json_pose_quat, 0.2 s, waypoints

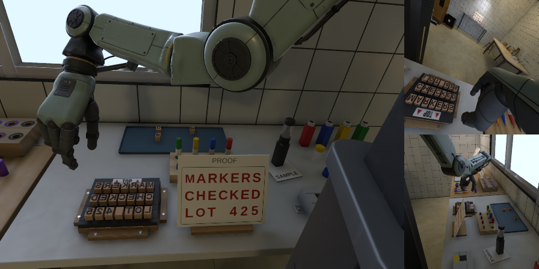R 123 520 134, 0 0 -100, -100 -1 0, 31, tips 19 21 148, 20 91 150, 8 52 89, -13 48 80. Base. Camera -239 199 470, 83 14 -54, 22 -97 8
{"arm": {"position": [0.123, 0.520, 0.134], "rotation": [0.003, -0.712, 0.702, 0.000], "gripper": 0.031, "thumb": [0.019, 0.021, 0.148], "index": [0.020, 0.091, 0.150], "middle": [0.008, 0.052, 0.089], "ring": [-0.013, 0.048, 0.080]}, "base": [0.000, 0.000, 0.000]}

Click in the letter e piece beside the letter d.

{"arm": {"position": [0.124, 0.534, 0.175], "rotation": [0.001, -0.712, 0.702, -0.001], "gripper": 0.033, "index": [0.020, 0.092, 0.150], "middle": [0.008, 0.053, 0.089]}}
